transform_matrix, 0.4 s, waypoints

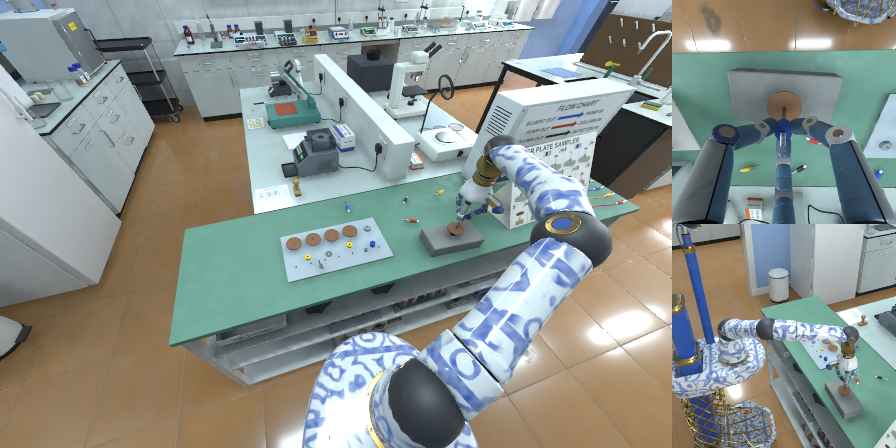R 548 -338 145, 4 -1 -100, 33 94 0, 14, tips 0 -16 146, 13 8 145, -12 6 145. Base. Camera 19 143 732, 67 -7 -74, -10 -99 0
matrix: -0.942 0.334 0.036 0.548 0.334 0.943 -0.012 -0.338 -0.038 0.001 -0.999 0.145; gripper: 0.014; thumb: 0.000 -0.016 0.146; index: 0.013 0.008 0.145; middle: -0.012 0.006 0.145
base: 0.000 0.000 0.000

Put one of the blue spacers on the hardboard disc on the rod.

matrix: -0.942 0.334 0.037 0.548 0.334 0.943 -0.013 -0.339 -0.039 0.000 -0.999 0.099; gripper: 0.000; thumb: 0.000 -0.008 0.142; index: 0.006 0.003 0.141; middle: -0.003 0.000 0.140
